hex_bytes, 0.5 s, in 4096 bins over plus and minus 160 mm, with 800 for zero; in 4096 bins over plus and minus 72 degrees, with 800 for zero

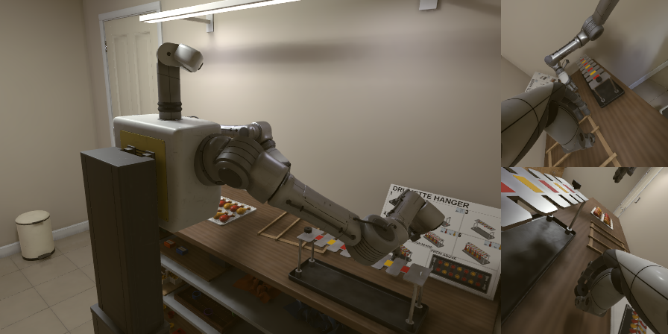R 487 631 1026, -1 100 0, -72 0 69, 20, tips 15 31 134, 26 69 135, 7 68 135, -11 45 62. L 114 422 1244, -1 100 0, -76 0 65, 35, tips 14 -25 134, 26 -76 136, 6 -77 135, -11 -44 71. Base. Camera 691, 0 27 96, 100 -2 0

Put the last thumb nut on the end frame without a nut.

A7155133F7EB844ABEF2C7F780C7FB80080080080080080080081C7F28057FB7FE800800800A88800800800800800800800800800800800800800800800
